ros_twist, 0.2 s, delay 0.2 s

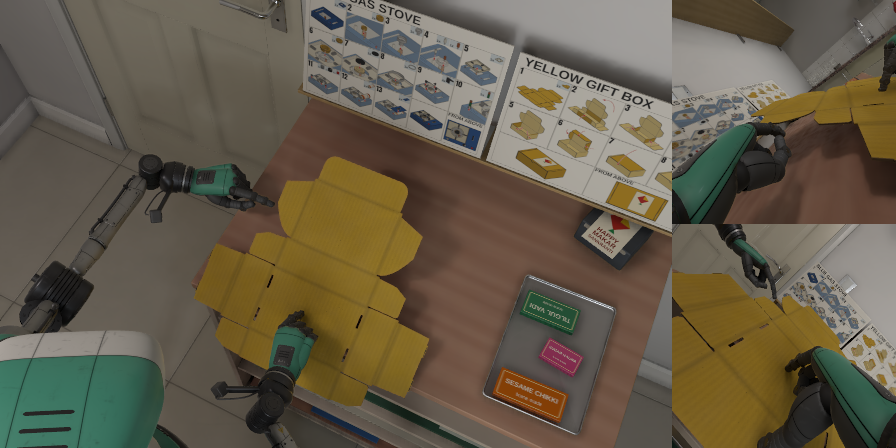R 438 -69 8, 52 -1 -85, 82 27 50, 65, tips 15 -9 123, 15 97 126, 6 44 74, -10 40 66, -22 39 60. L 646 154 53, 23 -60 -77, -28 71 -64, 0, tips 32 -78 94, 29 -110 122, 5 -40 64, -10 -37 59, -22 -38 55. Base. Camera -6 -404 1437, 44 23 -87, 45 -89 -2

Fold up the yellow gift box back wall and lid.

right_twist: {linear: {x: 0.000, y: 0.000, z: 0.000}, angular: {x: 0.00, y: 0.00, z: 0.00}}
right_gripper: {position: 0.050}
right_thumb: {thumb_x: 0.000, thumb_y: 0.000, thumb_z: 0.000}
right_index: {index_x: 0.000, index_y: 0.000, index_z: 0.000}
right_middle: {middle_x: 0.000, middle_y: 0.000, middle_z: 0.000}
right_ring: {ring_x: 0.000, ring_y: 0.000, ring_z: 0.000}
right_little: {little_x: 0.000, little_y: 0.000, little_z: 0.000}
left_twist: {linear: {x: 0.017, y: -0.164, z: -0.035}, angular: {x: 0.00, y: 0.00, z: 0.00}}
left_gripper: {position: 0.000}
left_thumb: {thumb_x: 0.000, thumb_y: 0.000, thumb_z: 0.000}
left_index: {index_x: 0.000, index_y: 0.000, index_z: 0.000}
left_middle: {middle_x: 0.000, middle_y: 0.000, middle_z: 0.000}
left_ring: {ring_x: 0.000, ring_y: 0.000, ring_z: 0.000}
left_little: {little_x: 0.000, little_y: 0.000, little_z: 0.000}
cmd_vel: {linear: {x: 0.000, y: 0.000}, angular: {z: 0.00}}
